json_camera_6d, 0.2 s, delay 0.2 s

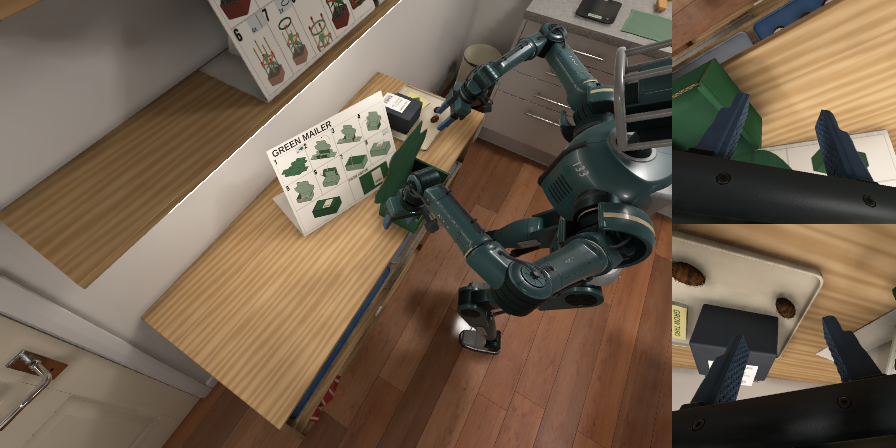R 365 -367 1281, -42 36 83, -9 90 -43, 66. L 174 -5 1031, -14 43 89, -95 18 -24, 60. Base. Camera 1863, 0 -53 -85
{"right": {"position": [0.365, -0.367, 1.281], "rotation": [0.904, 0.260, 0.338, -0.095, 0.896, -0.435], "gripper": 0.066}, "left": {"position": [0.174, -0.005, 1.031], "rotation": [0.266, 0.884, -0.385, -0.954, 0.184, -0.237], "gripper": 0.060}, "base": [0.000, 0.000, 0.000]}

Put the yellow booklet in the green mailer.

{"right": {"position": [0.349, -0.462, 1.349], "rotation": [0.906, -0.202, 0.371, 0.351, 0.849, -0.395], "gripper": 0.086}, "left": {"position": [0.173, -0.004, 1.031], "rotation": [0.268, 0.881, -0.390, -0.953, 0.182, -0.243], "gripper": 0.060}, "base": [0.000, 0.000, 0.000]}
